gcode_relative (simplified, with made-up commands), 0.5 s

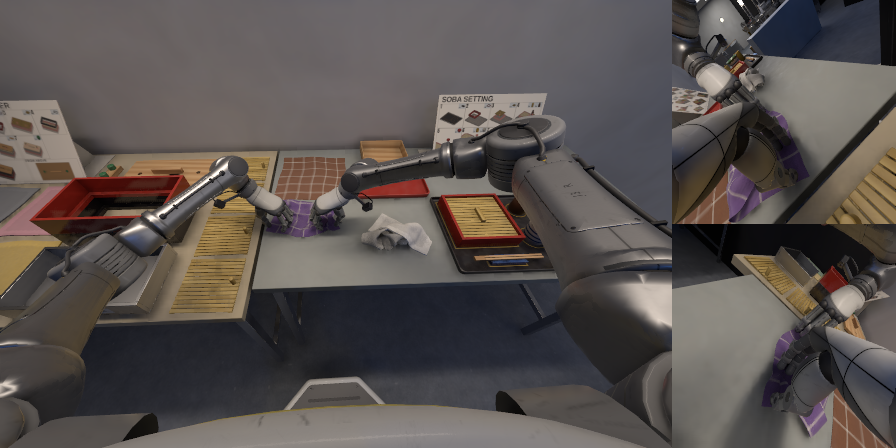R 641 -4 840, 7 0 -100, -7 100 0, 37, tips 14 24 134, 25 77 135, 7 77 135, -11 77 131. L 646 175 838, 3 -1 -100, 25 97 0, 37, tips 14 -24 134, 25 -77 135, 7 -77 135, -11 -78 131. Base. Head -3 50. Camera 135 -3 1453, 64 -3 -77, -5 -100 0

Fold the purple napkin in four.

T1 G91 G1 X-0.2 Y0.3 Z-1.9 A0.0 B0.0 C0.0 S37.0
T2 G91 G1 X0.3 Y-0.6 Z-0.4
